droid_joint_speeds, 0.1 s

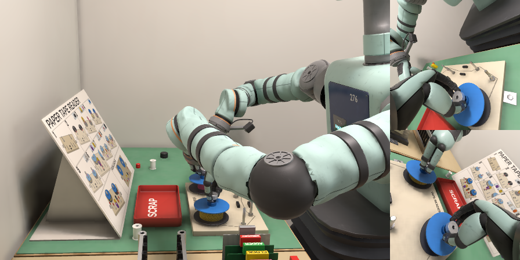R joints 43 72 -41 139 71 -80 70, 409 -185 75, -1 -2 -100, 88 47 -1, 25, tips 13 21 104, 18 58 105, 3 59 105. L joints 76 36 -63 97 128 -85 -31, 411 -14 76, 0 0 -100, 56 83 0, 17, tips 14 -25 104, 18 -55 105, 3 -54 104. Torso joints 204. Base. Camera 530 802 438, -9 -97 -25, -100 8 3

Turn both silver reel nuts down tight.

[0.20, 0.16, -0.07, -0.68, 1.83, 0.88, -3.55, 0.63, 0.000, 0.000, 0.000, 0.000, 0.000, 0.000, 0.000, 0.000, 0.000, 0.23, -0.36, -0.13, -0.61, 0.83, -1.02, -0.88, 0.83, -0.009, 0.108, 0.020, 0.000, -0.075, 0.019, 0.006, -0.045, 0.007, 0.000, 0.000, 0.000, 0.00]
